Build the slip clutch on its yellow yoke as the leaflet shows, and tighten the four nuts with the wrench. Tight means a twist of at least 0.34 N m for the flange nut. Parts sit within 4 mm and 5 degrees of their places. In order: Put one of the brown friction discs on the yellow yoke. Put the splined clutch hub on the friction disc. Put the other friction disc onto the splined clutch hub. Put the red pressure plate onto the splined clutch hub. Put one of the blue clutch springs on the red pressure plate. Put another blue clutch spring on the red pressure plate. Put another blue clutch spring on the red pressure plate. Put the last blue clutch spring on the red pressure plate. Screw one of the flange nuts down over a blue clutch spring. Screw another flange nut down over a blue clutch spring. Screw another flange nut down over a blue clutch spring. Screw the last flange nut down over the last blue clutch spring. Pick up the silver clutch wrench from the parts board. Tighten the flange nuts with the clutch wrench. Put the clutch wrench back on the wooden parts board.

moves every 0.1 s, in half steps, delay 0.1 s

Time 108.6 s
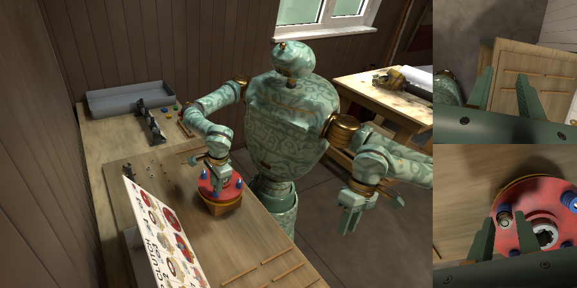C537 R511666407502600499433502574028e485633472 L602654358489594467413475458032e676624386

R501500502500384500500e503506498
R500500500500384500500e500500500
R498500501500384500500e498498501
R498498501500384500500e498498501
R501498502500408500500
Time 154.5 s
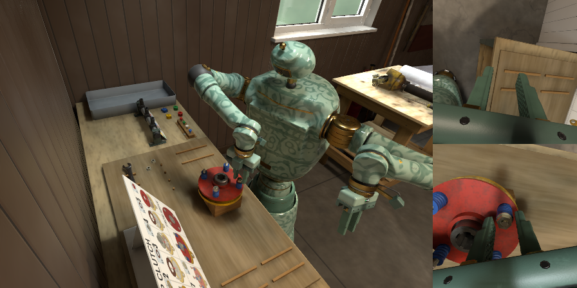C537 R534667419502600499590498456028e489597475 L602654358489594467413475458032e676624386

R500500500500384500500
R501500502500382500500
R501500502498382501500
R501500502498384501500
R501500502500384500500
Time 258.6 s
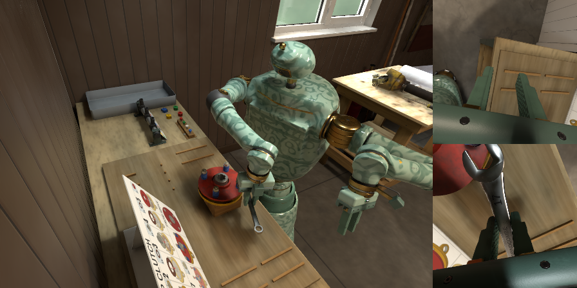C537 R540669393497600499599503513018e509609458 L602654358489594467413476458032e676624386

R501498502
R499498503
R496498505499500498500
R492498507
R492498509
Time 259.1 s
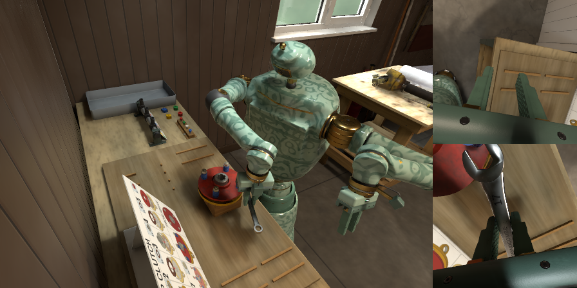C537 R539669394498600499599502513018e507608459 L602654358489594467413475458032e676624386

R493498508502500499500
R499498505
R502498503500498500500
R508498507500494500500
R514496508500488500500
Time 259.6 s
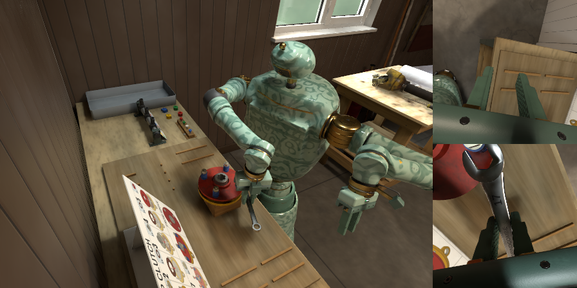C537 R539669395499600499599501515018e506608460 L602654358489594467413475458032e676624386

R518498511500480500500
R520498511500476500500
R519498510500476500500
R517498509500480500500
R509498508500486500500
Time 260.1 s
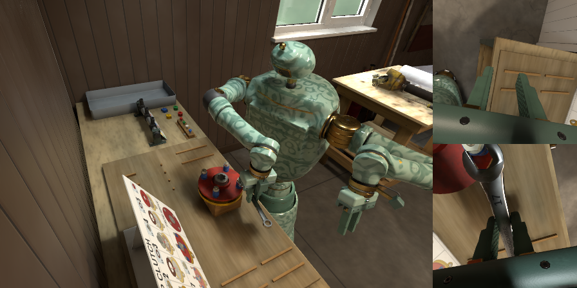C537 R544669398498600498594502535018e506609460 L602654358489594467413475458032e676624386

R503500510501492497500
R498500508
R497498506500500500500
hold
hold
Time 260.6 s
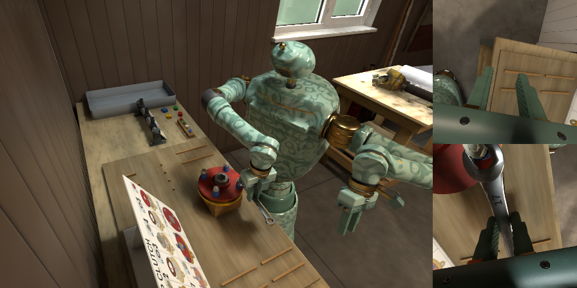C537 R544669399499600498592502539018e504609460 L602654358489594467413475458032e676624386

hold
R496498505
R493498508
R491498508500502500500
R490498506500506500500
R481498499500522500500
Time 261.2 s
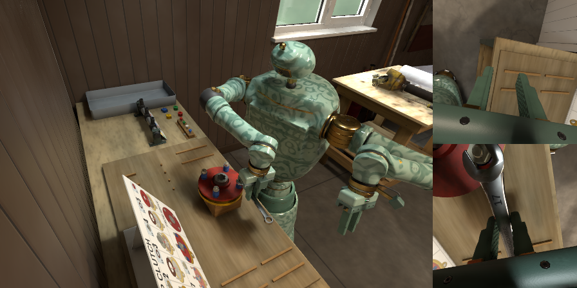C537 R542669400499600498593502537018e502608462 L602654358489594467413475458032e676624386

R474498494500538500500
R469498495500544500500
R467498496498546501500
R468498497501544502500
R470498501501542502500
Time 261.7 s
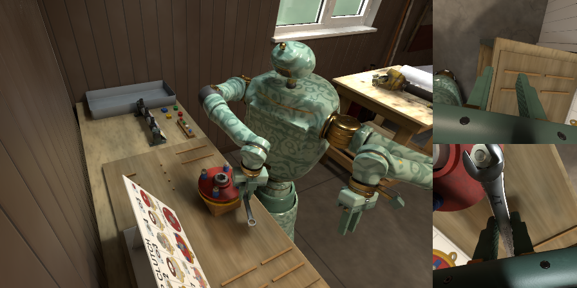C537 R535669399499600499600501502018e501606463 L602654358489594467413475458032e676624386

R471498503498540501500
R472496504498538501500
R475496505500536500500
R478496506500532500500
R481496506501528502500
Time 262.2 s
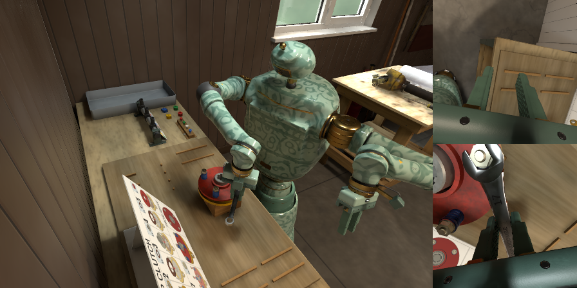C537 R528669399499600500595501468018e499604465 L602654358489594467413475458032e676624386

R485498506501522502500
hold
R495496503501506502500
hold
hold
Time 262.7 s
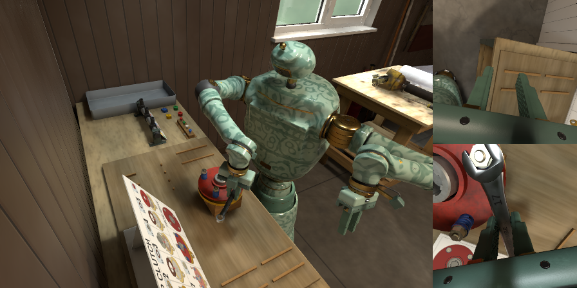C537 R526669400499600501590501457018e498603466 L602654358489594467413475458032e676624386

R500496500501496502500
R504496500501492502500
R503498498500492500500
hold
R500498496
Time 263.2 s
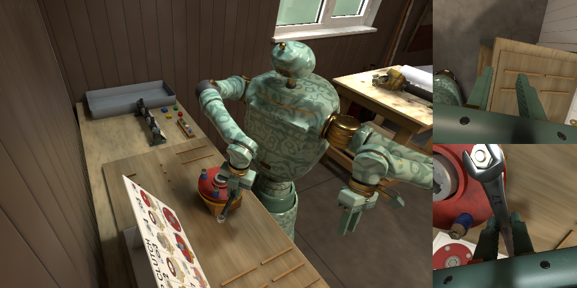C537 R527669400499600501592501460018e499603465 L602654358489594467413475458032e676624386

R498498492
R499498494
hold
R501498502
hold
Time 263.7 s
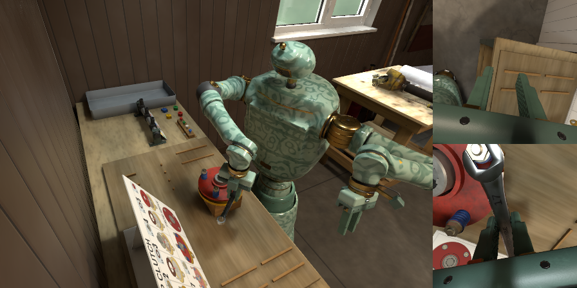C537 R527669398499600501592501460018e499604465 L602654358489594467413475458032e676624386

hold
hold
R497496488
R495492475
R488474484500504500500
R476458502500512500500e488492511
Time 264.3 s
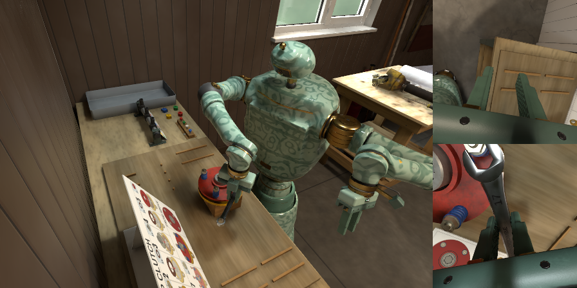C537 R526668395499600501592501460018e502604463 L602654358489594467413475458032e676624386

R448462525498528501500e462484526
R418478542498544501500e443478545
R403488551500552500500e435476556
R403492551502554499500e445480557
R404496553502554499500e450484557
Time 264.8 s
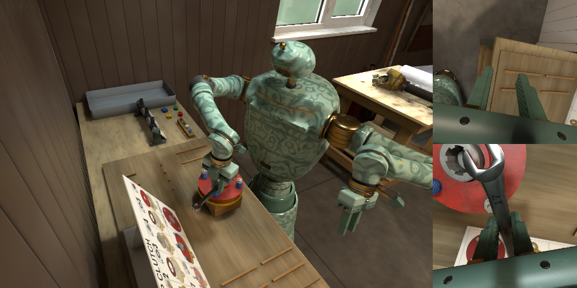C537 R507661404499600501573501431018e488599475 L602654358489594467413475458032e676624386

R404500553500554500500e453488555
R401506552500552500500e456494555
R404510550500550500500e462498547
R421514543501544502500
R443516533501532502500
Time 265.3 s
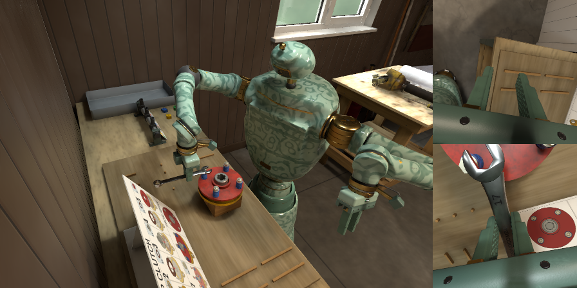C537 R481663416501600501532501405018e477598489 L602654358489594467413475458032e676624386

R467526519501518502500e478528515 Le498500501
R488530507
R498522501500502500500
hold
R503498501
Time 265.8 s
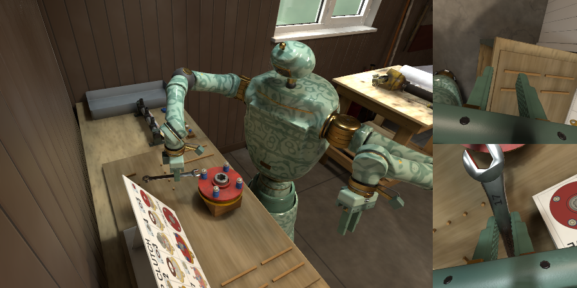C537 R475669420501600502520502402018e474603490 L602654358489594467413476458032e676624386

hold
R501498502
R505498504
R508496507
R509496508
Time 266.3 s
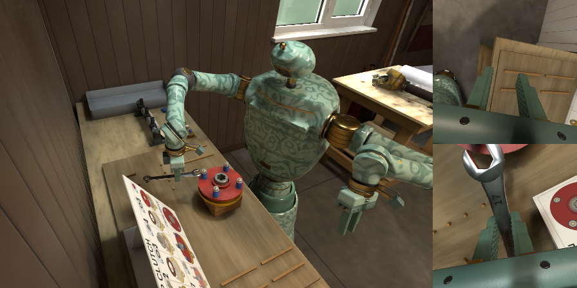C537 R476669420501600502520501402018e474602491 L602654358489594467413475458032e676624386

R507498508
R505498504
R504498500
R506498494500494500500
R509498488500488500500
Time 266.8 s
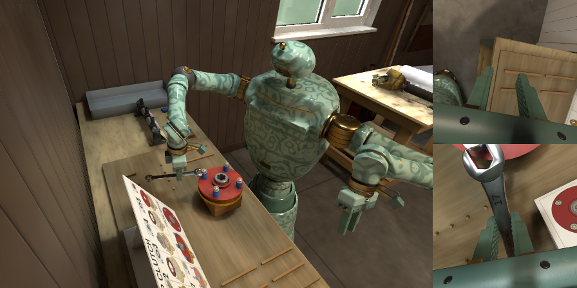C537 R477669421501600502522501402018e474602491 L602654358489594467413475458032e676624386

R512498484500480500500
R512498481500476500500
R511498482500478500500
R511498487498480501500
R509498492498486501500
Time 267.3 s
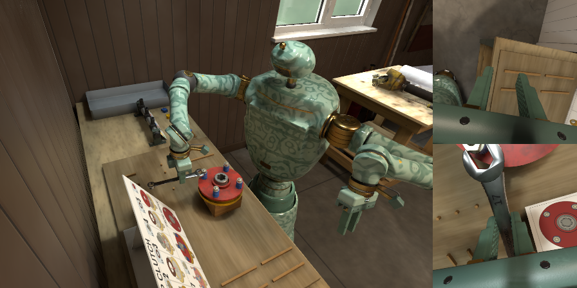C537 R480669416500600502541502409018e475604487 L602654358489594467413476458032e676624386

R508500498500492500500
R507498500
R506498503
R505498504
hold
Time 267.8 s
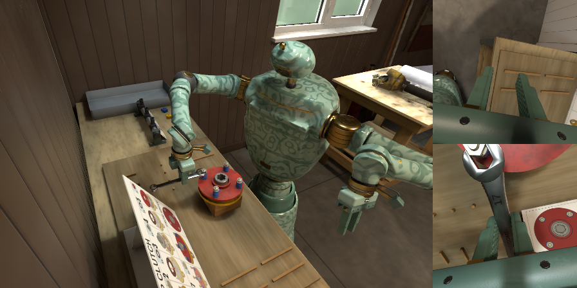C537 R481669417500600502545502411018e475604487 L602654358489594467413476458032e676624386

hold
R505498504
R508498509
R508498509498502501500
R504498511500508500500
R498498520500522500500
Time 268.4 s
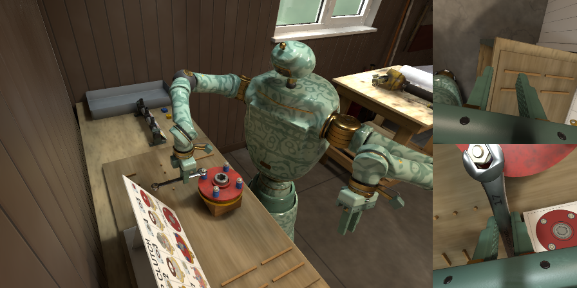C537 R482669418500600502544502410018e475603489 L602654358489594467413475458032e676624386

R493496527500538500500
R493496532502546499500
R496496533502546499500
R498496533502546499500
R500496532502544499500
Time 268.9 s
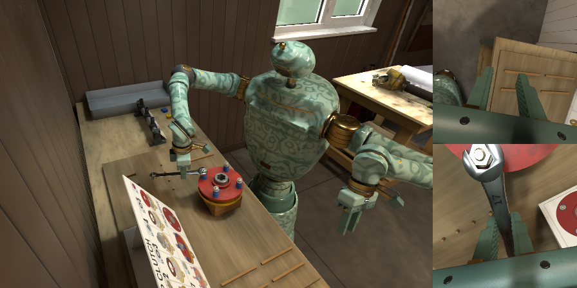C537 R480669425501600502509502400018e473599496 L602654358489594467413476458032e676624386

R504496530501540497500
R504496528502538499500
R506496527502536499500
R508496526502534499500
R507496521502528499500
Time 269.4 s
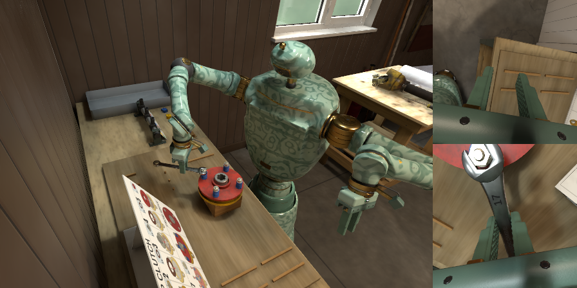C537 R480669432502600502474502404018e472595501 L602654358489594467413476458032e676624386

R507496517501520497500
R506496510501512497500
hold
hold
R505496509502512499500
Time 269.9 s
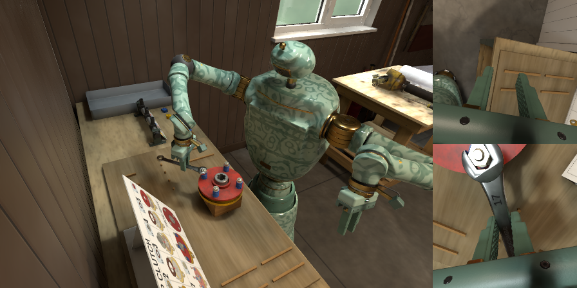C537 R481669434502600501463502407018e472594503 L602654358489594467413476458032e676624386

R508496514502522499500
R509496516502524499500
R511496515502522499500
R510496513501520497500
R508496509501516497500
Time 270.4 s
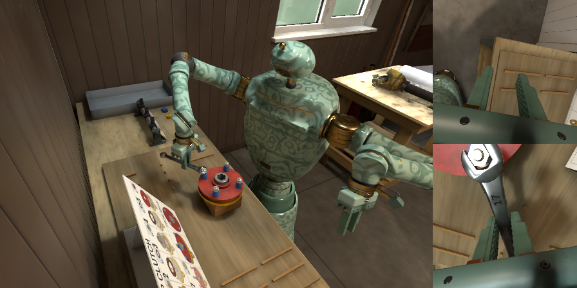C537 R482669437502600501450502414018e472591505 L602654358489594467413476458032e676624386

R506496506
hold
R505496504502506499500
hold
hold
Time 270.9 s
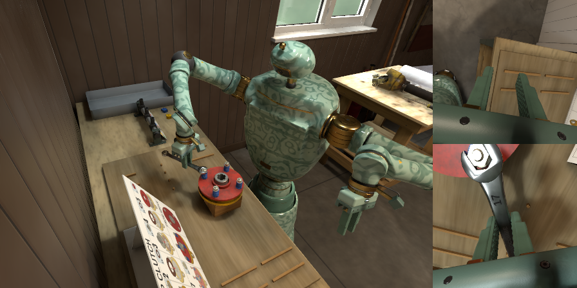C537 R482669438503600501446503416018e472591505 L602654358489594467413476458032e676624386

R502496499499498498500
R500496496499494498500
R500496496502494499500
hold
R496498500
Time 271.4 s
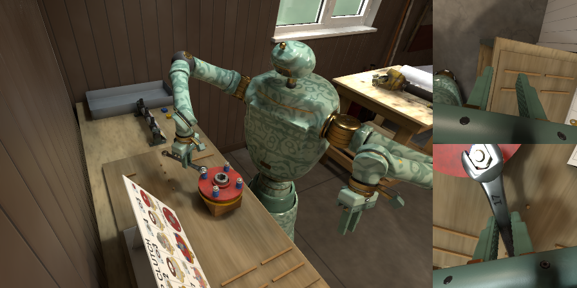C537 R482669437503600502449504414018e472591505 L602654358489594467413475458032e676624386

R489498502498500501500
hold
hold
hold
R486496504
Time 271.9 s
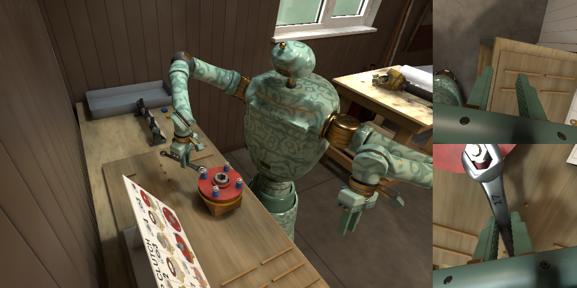C537 R481669438503600502449503414018e472592505 L602654358489594467413475458032e676624386

R472490507500498500500
R464482509499482498500
R459478510497460499500
R444500511497430499500e473546525
R428528511497408499500e465572520
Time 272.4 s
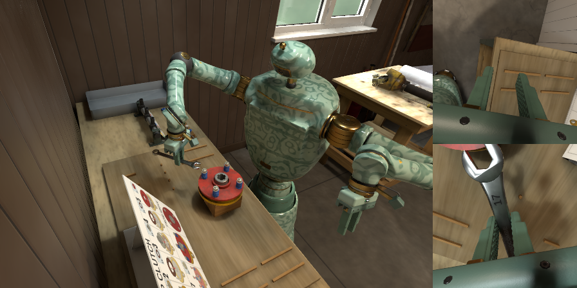C537 R472665439503600500469501405018e468597510 L602654358489594467413475458032e676624386

R419542512497398499500
R420542514497396499500
R421542515497394499500
R420542514496394500500
R420542514497394502500
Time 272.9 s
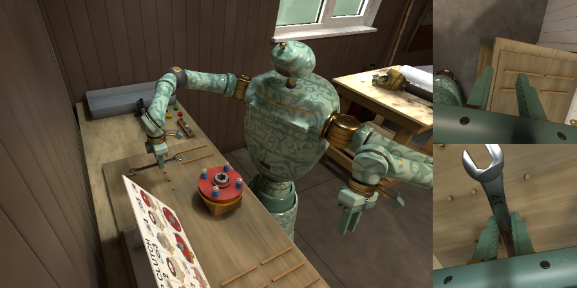C537 R451676442503600500560498420018e462616514 L602654358489594467413475458032e676624386

R420542514497394502500
R419540512497394502500
R421540511498394501500
R425540511498400501500
R432540509498408504500
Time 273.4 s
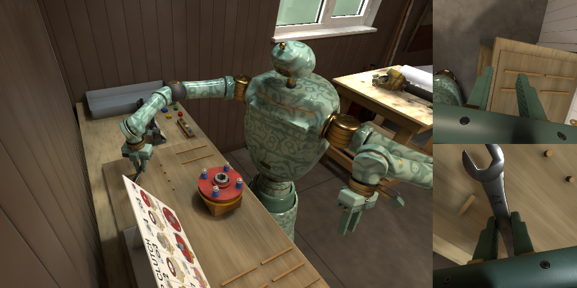C537 R429688445503600498600497505018e462630509 L602654358489594467413475458032e676624386

R453544506498434504500
R476546502499466503500
R490538499499486503500
R499526498
R502510499
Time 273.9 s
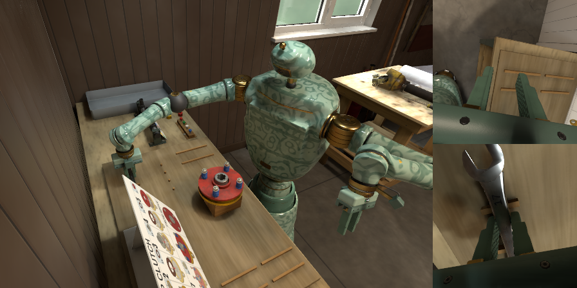C537 R419700446501600498589500545018e464637504 L602654358489594467413476458032e676624386

hold
hold
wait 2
R500500500499500498522
hold
hold
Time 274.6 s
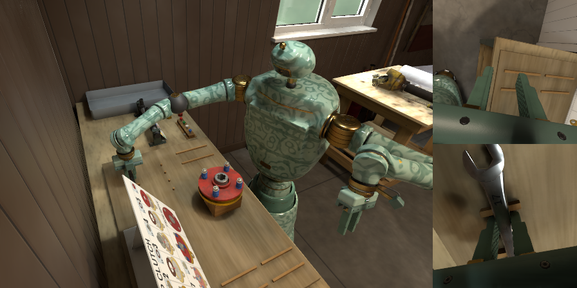C537 R420701446501600497589500545039e465637504 L602654358489594467413475458032e676624386

hold
R500488500
R500472500e498478508
R504452502499500503500
R508438507497500506500
